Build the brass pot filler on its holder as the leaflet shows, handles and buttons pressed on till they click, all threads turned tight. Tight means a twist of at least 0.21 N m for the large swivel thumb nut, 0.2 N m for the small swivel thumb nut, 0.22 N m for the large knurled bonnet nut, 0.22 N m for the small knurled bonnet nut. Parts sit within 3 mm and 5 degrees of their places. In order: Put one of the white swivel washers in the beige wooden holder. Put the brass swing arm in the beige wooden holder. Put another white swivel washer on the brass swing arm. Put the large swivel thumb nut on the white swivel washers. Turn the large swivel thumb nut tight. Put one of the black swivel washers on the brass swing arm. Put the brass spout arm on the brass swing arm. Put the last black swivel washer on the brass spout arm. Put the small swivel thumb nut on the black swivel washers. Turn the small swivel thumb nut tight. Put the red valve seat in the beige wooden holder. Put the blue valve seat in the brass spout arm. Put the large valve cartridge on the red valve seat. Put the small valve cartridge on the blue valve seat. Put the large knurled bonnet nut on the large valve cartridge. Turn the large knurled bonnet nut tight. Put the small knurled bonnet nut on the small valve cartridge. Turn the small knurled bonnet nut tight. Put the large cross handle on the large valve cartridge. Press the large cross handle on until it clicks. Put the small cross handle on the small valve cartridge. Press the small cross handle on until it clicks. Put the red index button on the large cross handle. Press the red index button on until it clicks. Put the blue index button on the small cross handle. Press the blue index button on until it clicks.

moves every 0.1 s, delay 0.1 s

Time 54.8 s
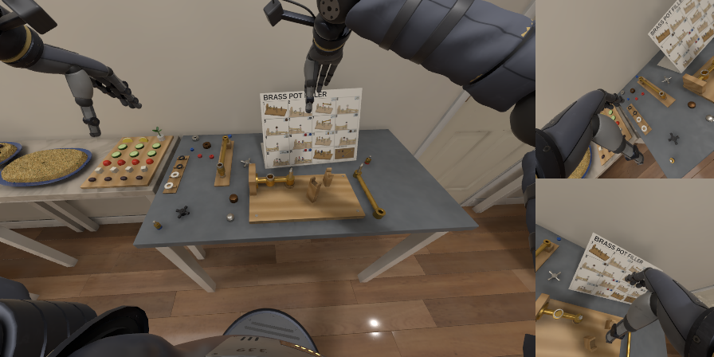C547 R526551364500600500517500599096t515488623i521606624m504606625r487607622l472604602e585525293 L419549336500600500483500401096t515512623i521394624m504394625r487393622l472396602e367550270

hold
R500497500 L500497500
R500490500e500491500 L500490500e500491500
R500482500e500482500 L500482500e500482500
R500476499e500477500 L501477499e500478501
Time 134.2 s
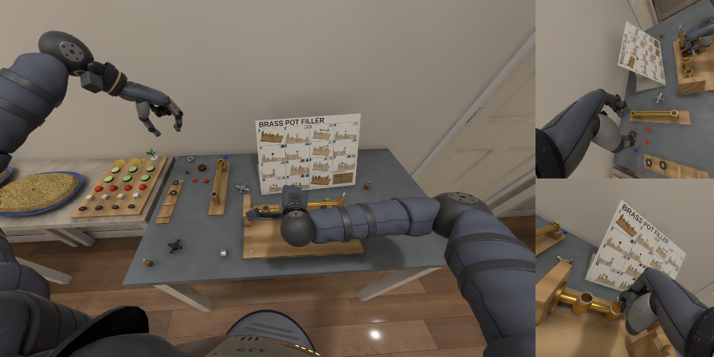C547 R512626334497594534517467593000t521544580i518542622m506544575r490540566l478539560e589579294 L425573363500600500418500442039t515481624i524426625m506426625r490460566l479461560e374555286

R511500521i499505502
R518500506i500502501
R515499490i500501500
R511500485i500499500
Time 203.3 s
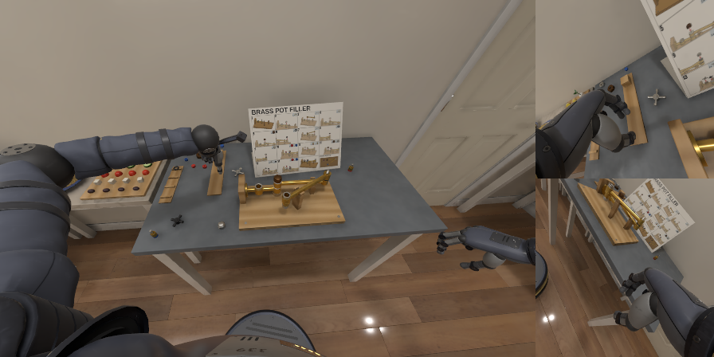C547 R625627289500600500442500582037t514521624i524573626m506573625r490540566l479539559e632559195 L453620372500600498532498405033t515477624i524429625m507429625r490459566l479461559e393559306

R499500501 B557501525
L499499498 B552501525
B543501521
B531501515
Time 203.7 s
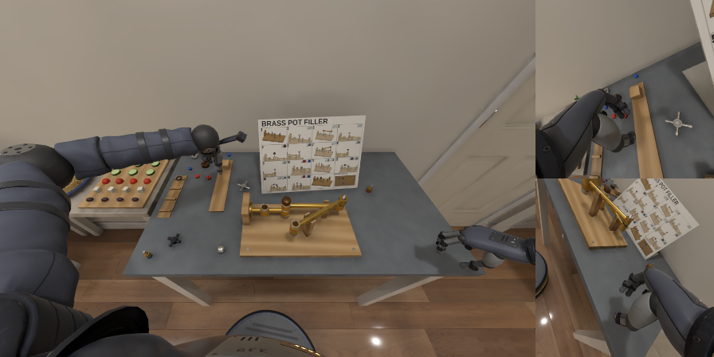C548 R625627288500600500442500582037t514521624i524573626m506573625r490540566l479539559e633558194 L453621371500600497532497405033t515477624i524429625m507429625r490459566l479461559e393559305

R500499497 L500498497 B516500507
hold
hold
hold
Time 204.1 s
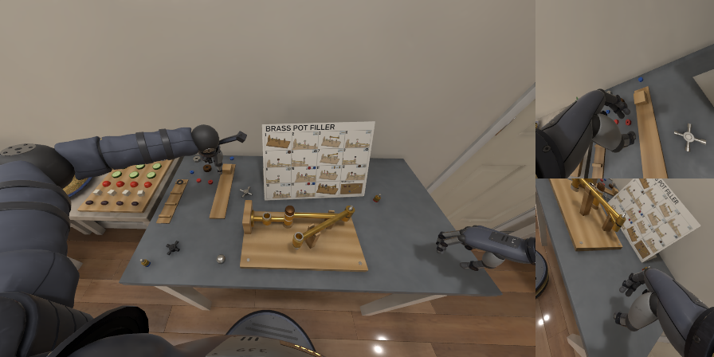C547 R626627289500600500442500582037t514521624i524573626m506573625r490540566l479539559e633559196 L453621372500600497532498405033t515477624i524429625m507429625r490459566l479461559e393559306

hold
hold
hold
R500499499
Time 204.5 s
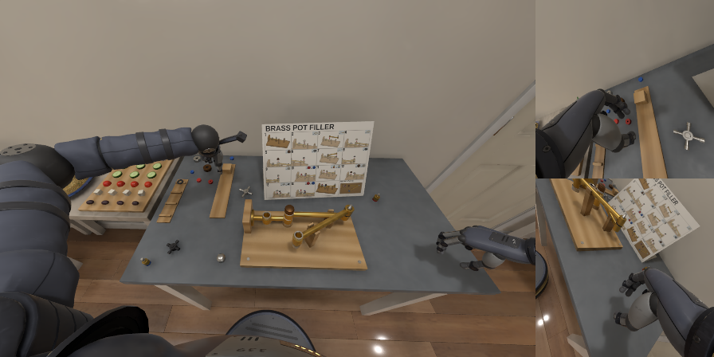C548 R626627288500600500442500582037t514521624i524573626m506573625r490540566l479539559e633559195 L453621371500600497532497405033t515477624i524429625m507429625r490459566l479461559e393559305

hold
hold
L498501501
L491504502500502500500
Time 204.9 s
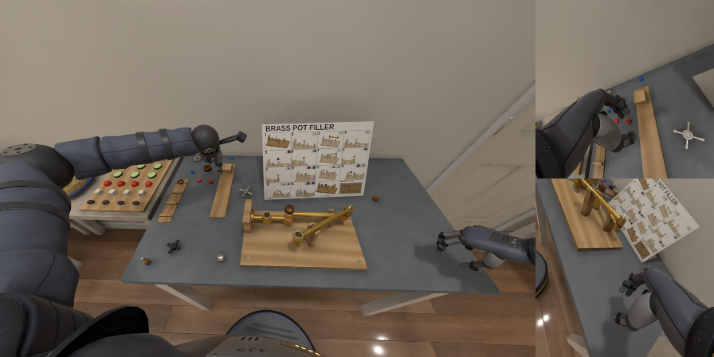C547 R626627289500600500442500582037t514521624i524573626m506573625r490540566l479539559e633559195 L453621372500600498532498405033t515477624i524429625m507429625r490459566l479461559e393559306

L482507502500505500500
L471510503501508500500
L463513505501510499500
L458515506501511499500
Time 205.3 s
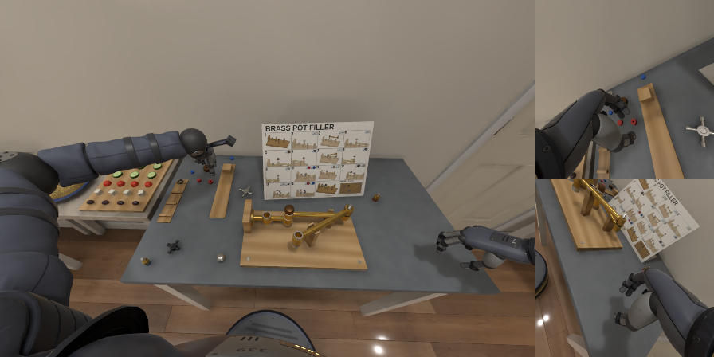C547 R626627289500600500442500582037t514521624i524573626m506573625r490540566l479539559e633559195 L441625374500600498521498402033t515477624i524429625m507429625r490459566l479461559e385561299

L456515507501512500500
L455514507501511500500e482498478
L455514506501509500500e486497482
L456513506501508500500
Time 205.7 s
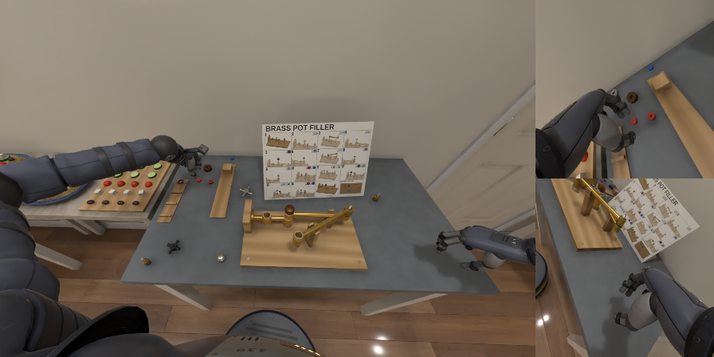C547 R626627289500600500442500582037t514521624i524573626m506573625r490540566l479539559e633559195 L422632377500600499505499400033t515477624i524429625m507429625r490459566l479461559e377561289

L458513505501507500500
L463512503500505500500
L471510502500504500500
L480508502
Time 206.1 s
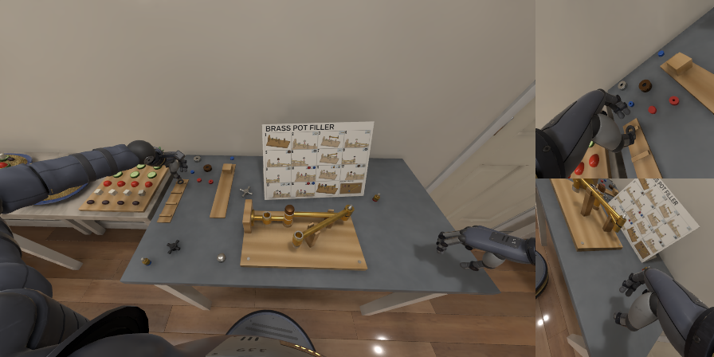C547 R626627289500600500442500582037t514521624i524573626m506573625r490540566l479539559e633559195 L406637378500600499496499400033t515477624i524429625m507429625r490459566l479461559e374561285

L487506501501501500500
L494504500
L498502500
hold
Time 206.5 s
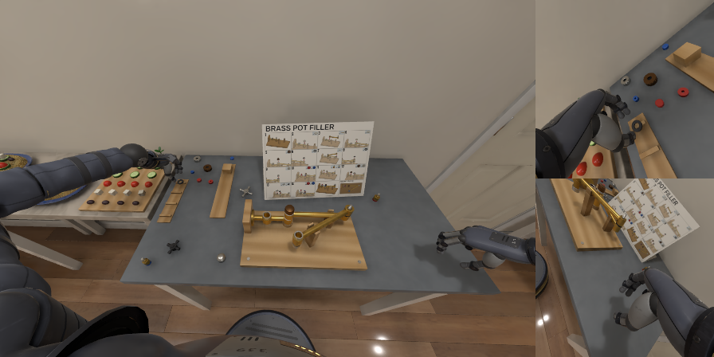C547 R626627289500600500442500582037t514521624i524573626m506573625r490540566l479539559e633559195 L402639379500600500495500400033t515477624i524429625m507429625r490459566l479461559e374562284

hold
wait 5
L501500500
hold
hold
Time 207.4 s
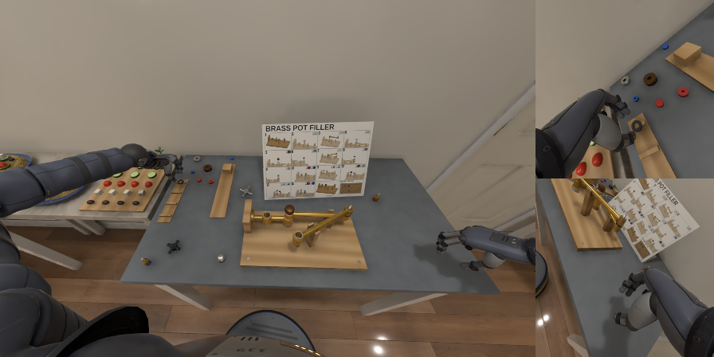C547 R626627289500600500442500582037t514521624i524573626m506573625r490540566l479539559e633559195 L402639379500600500495500400033t515477624i524429625m507429625r490459566l479461559e374562284

hold
L500508500
L501516501
L501520501
L500519500
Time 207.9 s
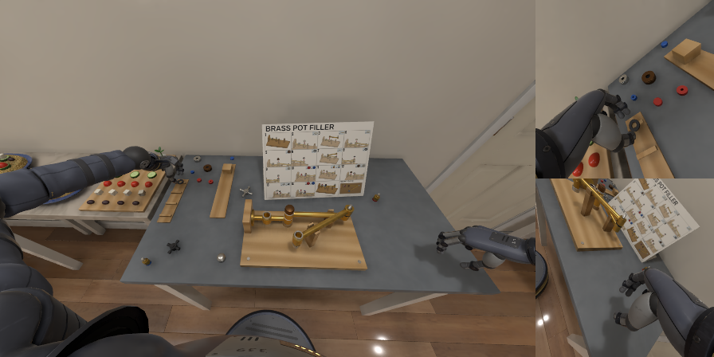C547 R626627289500600500442500582037t514521624i524573626m506573625r490540566l479539559e633559195 L403643379500600500495500400033t515477624i524429625m507429625r490459566l479461559e375564286

L500514500
L500509500
L500504500
hold
